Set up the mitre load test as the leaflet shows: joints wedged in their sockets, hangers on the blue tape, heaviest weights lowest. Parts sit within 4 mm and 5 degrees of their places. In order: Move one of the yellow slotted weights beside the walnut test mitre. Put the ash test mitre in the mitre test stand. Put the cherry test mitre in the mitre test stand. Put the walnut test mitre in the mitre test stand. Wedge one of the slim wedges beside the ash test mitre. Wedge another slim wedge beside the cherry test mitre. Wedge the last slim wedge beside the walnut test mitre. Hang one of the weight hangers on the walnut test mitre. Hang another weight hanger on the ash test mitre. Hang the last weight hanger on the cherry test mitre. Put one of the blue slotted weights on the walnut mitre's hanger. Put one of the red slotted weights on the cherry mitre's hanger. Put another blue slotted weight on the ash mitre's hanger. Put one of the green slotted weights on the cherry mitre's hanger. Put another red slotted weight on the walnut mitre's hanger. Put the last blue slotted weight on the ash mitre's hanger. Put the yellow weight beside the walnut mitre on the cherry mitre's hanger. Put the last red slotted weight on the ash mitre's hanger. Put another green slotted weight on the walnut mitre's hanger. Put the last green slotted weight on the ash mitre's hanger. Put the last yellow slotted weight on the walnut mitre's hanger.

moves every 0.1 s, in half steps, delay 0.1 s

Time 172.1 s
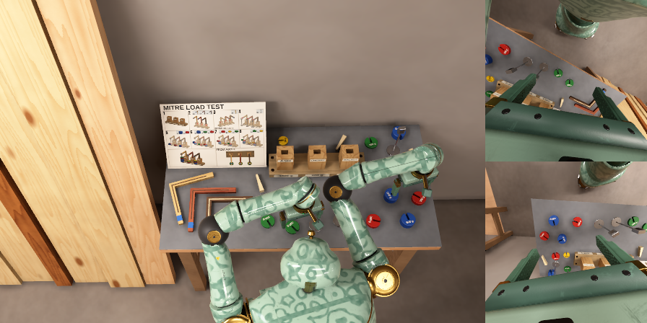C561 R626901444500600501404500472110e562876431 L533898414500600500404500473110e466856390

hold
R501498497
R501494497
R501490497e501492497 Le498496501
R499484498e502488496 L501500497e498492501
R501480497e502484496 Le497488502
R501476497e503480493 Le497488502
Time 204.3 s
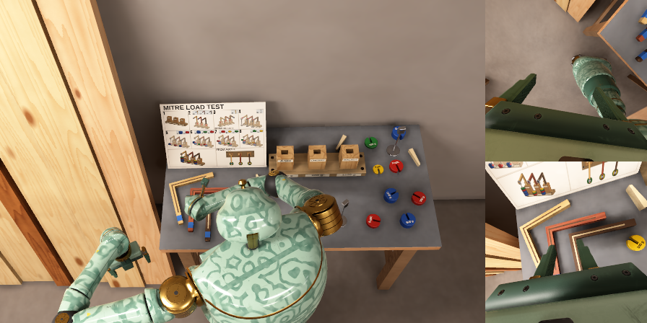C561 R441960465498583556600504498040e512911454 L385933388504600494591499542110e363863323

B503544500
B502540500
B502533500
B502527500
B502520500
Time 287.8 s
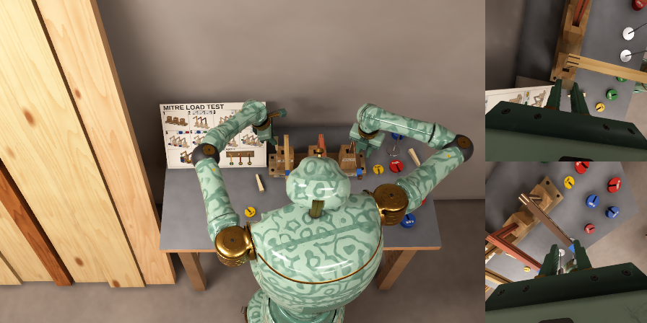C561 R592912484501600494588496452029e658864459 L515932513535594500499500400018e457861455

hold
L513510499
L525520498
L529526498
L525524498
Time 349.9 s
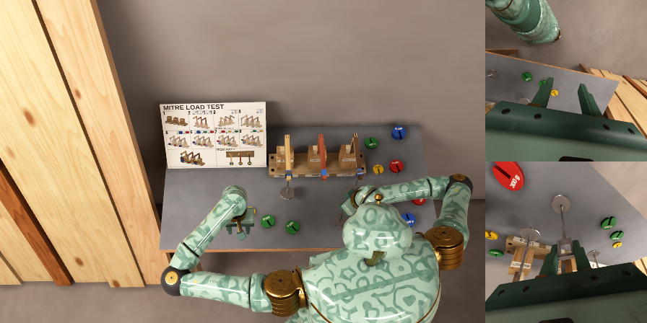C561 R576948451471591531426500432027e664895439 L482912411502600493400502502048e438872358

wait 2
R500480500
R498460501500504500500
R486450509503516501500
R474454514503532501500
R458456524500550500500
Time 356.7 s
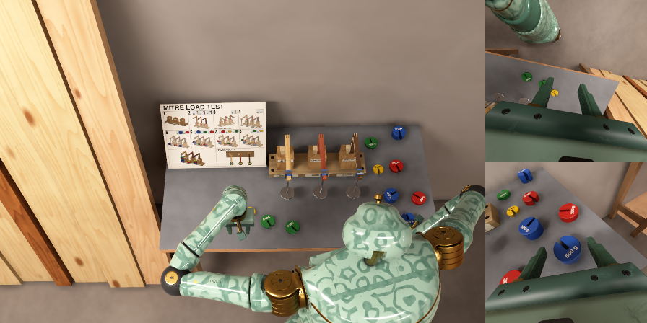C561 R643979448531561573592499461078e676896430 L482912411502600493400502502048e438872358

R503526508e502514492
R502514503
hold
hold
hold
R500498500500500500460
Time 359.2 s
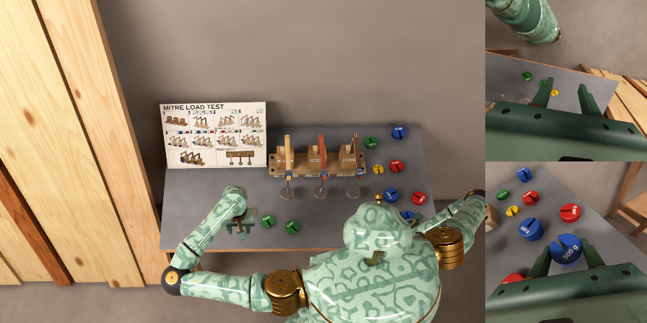C561 R641977450531562572592500460056e679898427 L482912411502600493400502502048e438872358

R381464518502516499500
R372466519502518499500e402572505
R379468517501516502500e400570494
R393472518502512503500e415574466
R419476513503510501500e432588425
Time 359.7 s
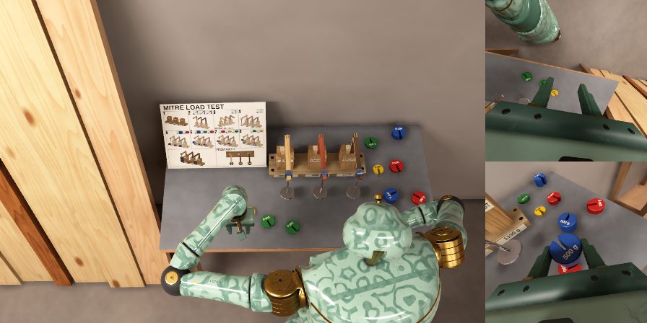C561 R612968454543562566584499446056e658914428 L482912411502600493400502502048e438872358

R437478509503508498500e435582411
R447480505503508498500e431562428
R450482508503508501500e432538453
R461486506502506499500e447522472
R479492501e473510486
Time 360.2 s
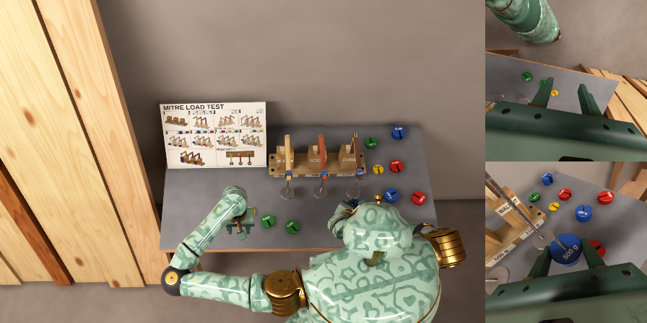C561 R594964457548562562579500439056e640932410 L482912411502600493400502502048e438872358

R493494500e493502497
Re501500502
hold
R500496500
hold
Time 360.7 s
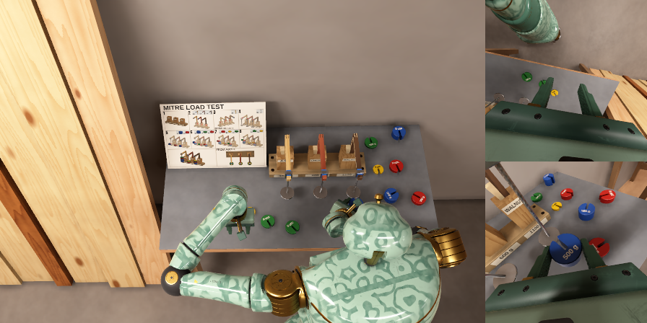C561 R592963457549562562579500438056e636933409 L482912412502600493400502502048e438871358

R502498515
R505502537498500501500e502486529
R504504547e502482537
R502502541498500501500
R502498534
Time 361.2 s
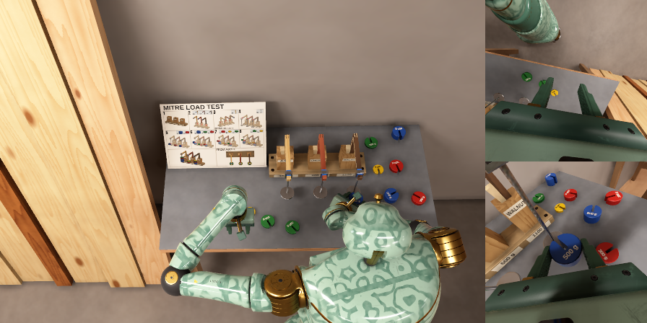C561 R592964464549563561578499438056e636930414 L482912412502600493400502502048e438872358

R500498531
R501498528
R501498528
R501498528
R500498523
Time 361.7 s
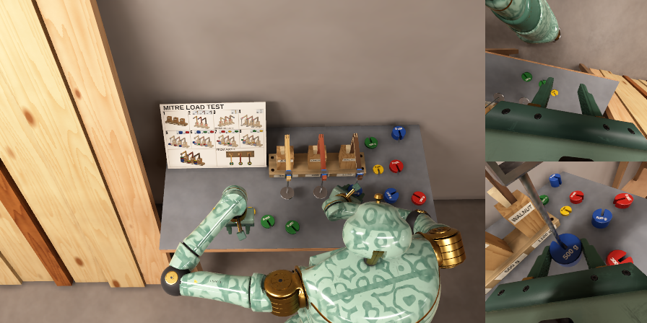C561 R592965473549563561578499438056e636926421 L482912412502600493400502502048e438872358

R501502513
R499506503
R499504498
hold
hold
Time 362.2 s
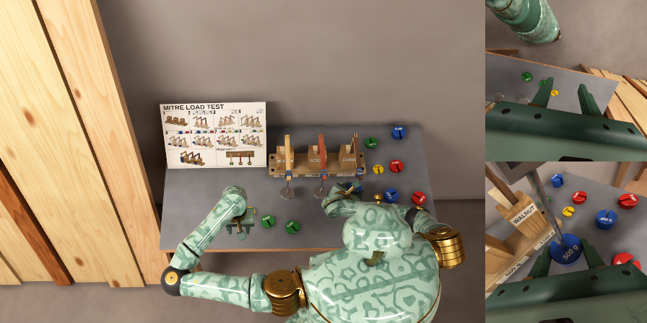C561 R592965475548563561579500438056e636924424 L482912411502600493400502502048e438872358

hold
R502502499498500501523
hold
hold
hold
R493498493 L518508505503504498530
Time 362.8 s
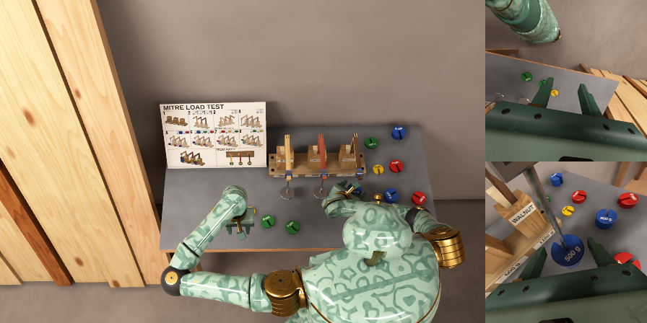C561 R592966475548563561579500438079e636924424 L482912411502600493400502502048e438872358

R479494473 L561530518512514493500e511538529
R463488457497500507500 L598548528519524488500e526568550
R454482446491498515500 L615554532520528487500
R452476443485496526500 L618554534522530486500
R447470439480494539500 L620556533521530484500
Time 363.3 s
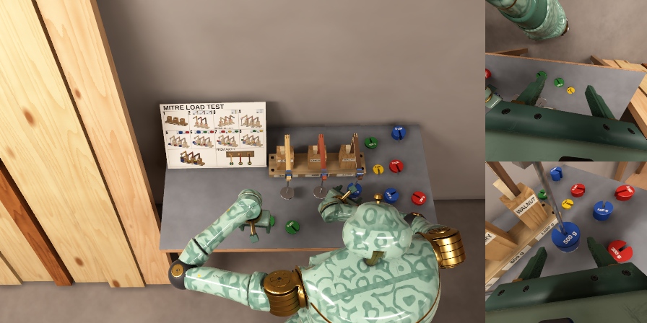C561 R586964467544568559579502438079e632928418 L498920417508600503402507517078e442883368

R449462438475490546500e509516473 L620556533521528484500
R461456442471486549500e523510481 L619556532522528486500
R488448451470482547500e544504487 L622554532524530485500e582600522
R529442468469476541500 L621554530524528485500e587596511
R569440482471474530500e614464528 L621554530522528486500e591588502
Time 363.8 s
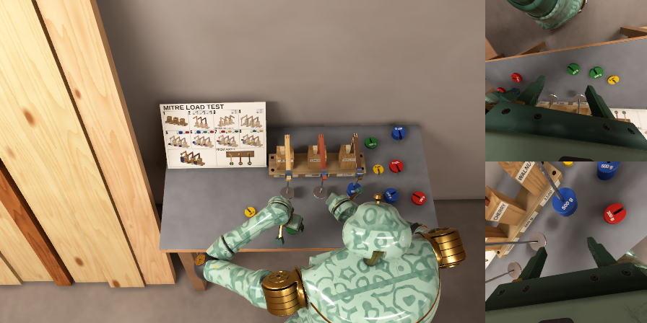C561 R575953452507590543581520444079e636932411 L529935426523596517411514544078e459906379

R598450495475482509500e640418565 L619554532522528486500
R616460500477498493500e642390572 L619554532522528486500
R628470500475516490500e628394542 L619556532523530483500
R631474494474532493500e614408509 L618554530523530483500
R629476487472546496500e605416483 L617552528522528486500
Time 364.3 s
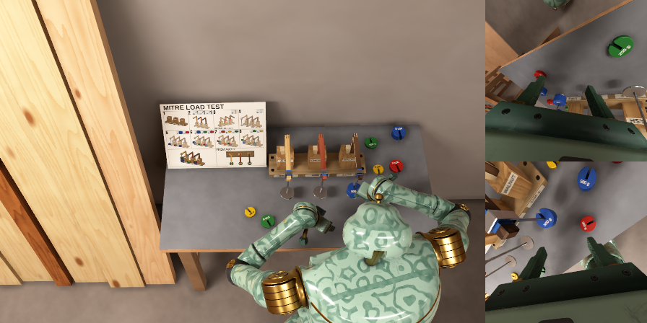C561 R600941450496597523583516446079e669913422 L560950435540588525427514567078e483925379

R627476484471554499500e601412465 L620552529522528486500
R626478482471558499500e595408452 L620554529524528485500
R613480484476552499500e578414451 L617554528524528485500
R580486488483538499500e555432463 L611552527522528486500
R550490492487524499500e531454478 L600544524520526487500
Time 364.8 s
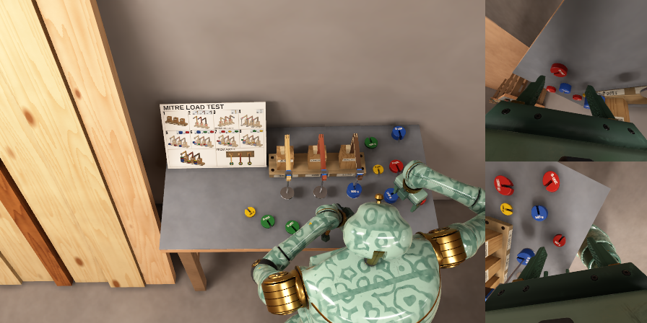C561 R632935447501600500552499414079e694891413 L591964443557577528448507585078e504930381

R522494498 L573532518515518490500
R507498500497504499500 L542520511510510494500
L519508504
hold
hold
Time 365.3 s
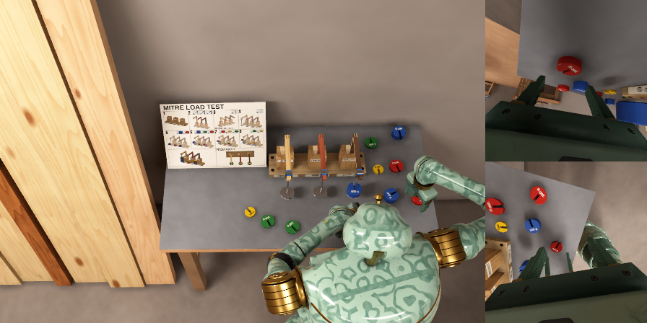C561 R638934446501600494542494409079e698886410 L608972447566570527462500592078e515929386

hold
L510520505500502500500
L521538511
L522546512
L517542508
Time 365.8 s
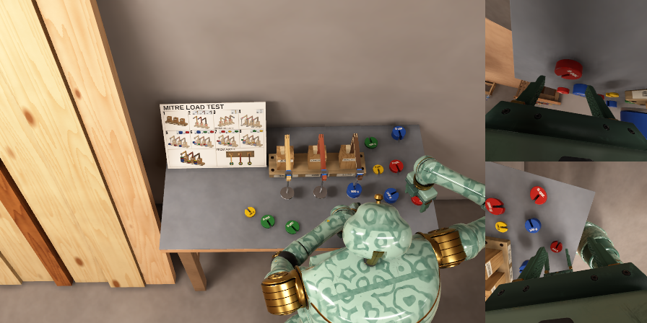C561 R638934446501600494542494409079e698886410 L611977449567569527462500593078e518928387

L509532504
R499498498 L506520501
L503510501
hold
hold
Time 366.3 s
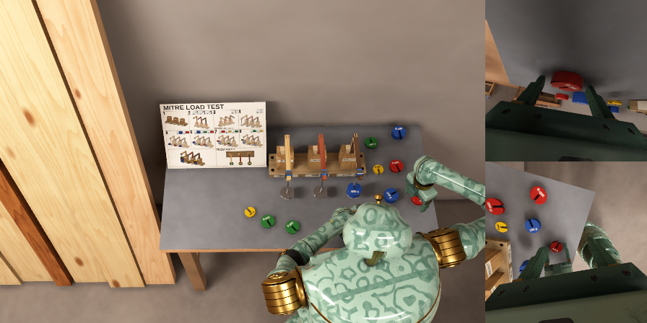C561 R638934446501600494542494409079e698885410 L613983450567569527462500593078e524927388

L499498498500500500460
L499500498500500500460
L500500500500500500460
L500500500500500500490
L500500500500500500490
L500500500500500500490
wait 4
